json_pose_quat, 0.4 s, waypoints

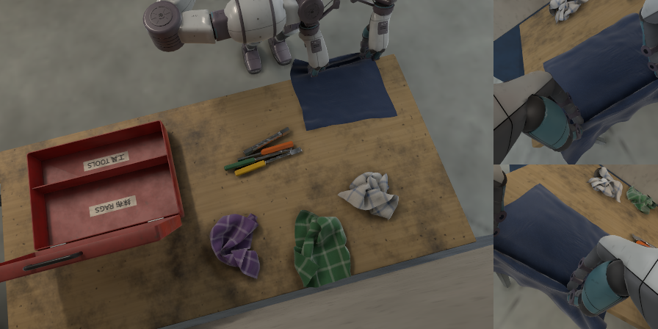R 625 -35 838, -21 6 -98, 98 -4 -21, 0, tips 23 50 152, 31 69 155, 6 62 151. L 630 157 839, -21 -4 -98, -98 5 21, 0, tips 22 -54 150, 30 -70 154, 6 -64 152. Base. Camera 1274 -449 2020, -29 5 -96, 30 95 -4
{"right": {"position": [0.625, -0.035, 0.838], "rotation": [0.094, -0.720, -0.685, 0.055], "gripper": 0.000, "thumb": [0.023, 0.050, 0.152], "index": [0.031, 0.069, 0.155], "middle": [0.006, 0.062, 0.151]}, "left": {"position": [0.630, 0.157, 0.839], "rotation": [0.089, 0.685, -0.720, -0.057], "gripper": 0.000, "thumb": [0.022, -0.054, 0.150], "index": [0.030, -0.070, 0.154], "middle": [0.006, -0.064, 0.152]}, "base": [0.000, 0.000, 0.000]}

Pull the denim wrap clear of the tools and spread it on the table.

{"right": {"thumb": [0.025, 0.077, 0.140], "index": [0.029, 0.049, 0.146], "middle": [0.007, 0.059, 0.149]}, "left": {"thumb": [0.025, -0.076, 0.140], "index": [0.030, -0.051, 0.146], "middle": [0.006, -0.059, 0.149]}}
